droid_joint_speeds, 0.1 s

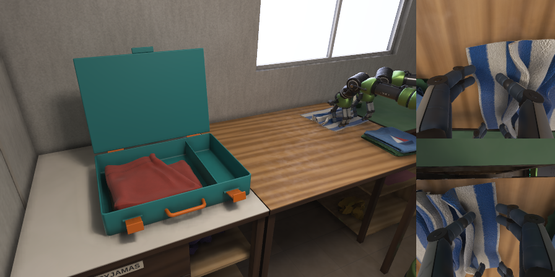R joints -22 39 51 -22 -58 -143, 710 0 34, -3 0 -100, -99 15 3, 35, tips 0 -26 145, 12 26 146, -12 26 146. L joints -3 35 58 13 -57 159, 734 168 35, -3 1 -100, 94 -35 -3, 35, tips 0 26 145, 12 -26 147, -12 -26 147. Torso joints 624. Base. Camera 68 1461 620, 72 -51 -46, -58 -81 -1

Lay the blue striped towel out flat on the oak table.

[0.00, 0.04, -0.21, -0.04, 0.15, 0.08, 0.71, 0.000, 0.000, 0.000, 0.000, 0.000, 0.000, 0.000, 0.000, 0.000, 0.00, 0.08, -0.25, 0.04, 0.12, -0.06, 0.71, 0.000, 0.000, 0.000, 0.000, 0.000, 0.000, 0.000, 0.000, 0.000, 0.000, 0.000, 0.000, 0.00]
